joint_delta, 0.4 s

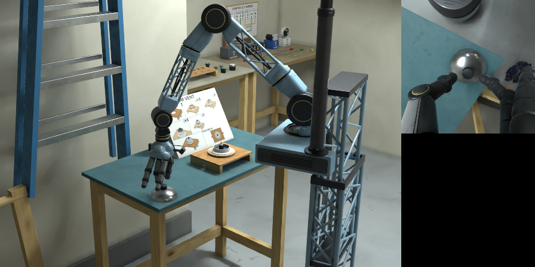R joints -13 42 13 115 -20 25 -55, 596 233 949, -1 0 -100, -10 99 0, 48, tips 0 -37 176, 30 119 162, 0 34 178, -30 125 157. Torso joints 648. Camera -635 2193 1989, 44 -83 -34, -88 -47 0

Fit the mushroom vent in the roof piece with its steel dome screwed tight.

R499501501499500498501501t500500500i500506494m500500500r500500500
